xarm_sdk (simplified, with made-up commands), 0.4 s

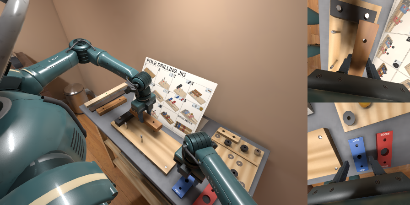R 362 -258 54, 0 0 -100, -2 -100 0, 59. L 436 45 90, 0 0 -100, 100 1 0, 40. Base. Camera 120 -338 618, 53 53 -66, 70 -72 -2
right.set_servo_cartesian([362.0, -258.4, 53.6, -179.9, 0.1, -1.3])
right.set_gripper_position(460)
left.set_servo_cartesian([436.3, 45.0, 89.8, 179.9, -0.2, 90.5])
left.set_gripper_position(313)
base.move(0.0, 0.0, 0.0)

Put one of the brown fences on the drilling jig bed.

left.set_servo_cartesian([436.3, 45.1, 82.2, 179.9, -0.2, 90.5])
left.set_gripper_position(12)
